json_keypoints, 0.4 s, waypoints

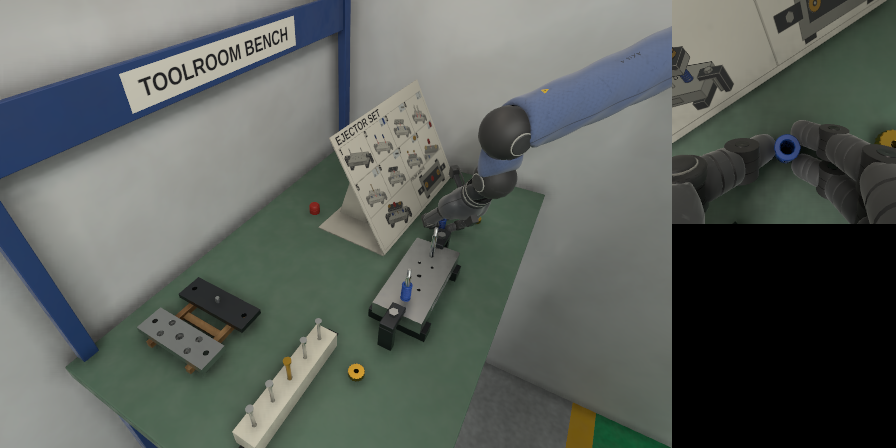R 718 -489 32, 44 -33 -83, -59 -81 1, 12, tips 0 -18 177, 15 15 178, -15 18 178. Base. Camera 419 265 655, 50 -59 -63, -77 -64 -1
{"arm": {"points": [665.1, -449.5, 131.5, 727.7, -476.4, 31.5, 708.9, -502.1, 31.7], "thumb": [0.0, -18.0, 176.5], "index": [15.2, 15.0, 178.4], "middle": [-15.2, 17.8, 177.7]}, "base": [0.0, 0.0, 0.000]}

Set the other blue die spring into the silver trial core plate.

{"arm": {"points": [665.0, -449.4, 131.7, 724.1, -481.1, 31.7, 712.3, -497.2, 31.8], "thumb": [0.0, -12.9, 174.9], "index": [15.2, 11.2, 176.5], "middle": [-15.2, 15.4, 177.0]}}
